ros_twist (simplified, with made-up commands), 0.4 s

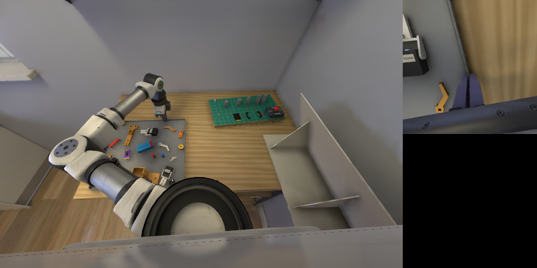R 753 166 19, 0 1 -100, 100 -1 0, 3. Base. Head -3 54. Camera 242 -4 573, 58 -3 -81, -6 -100 0

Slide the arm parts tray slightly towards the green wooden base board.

twist: {linear: {x: 0.062, y: -0.027, z: 0.000}, angular: {x: 0.00, y: 0.00, z: 0.00}}
gripper: {position: 0.000}
cmd_vel: {linear: {x: 0.000, y: 0.000}, angular: {z: 0.000}}
head: {pan: 0.00, tilt: 0.00}
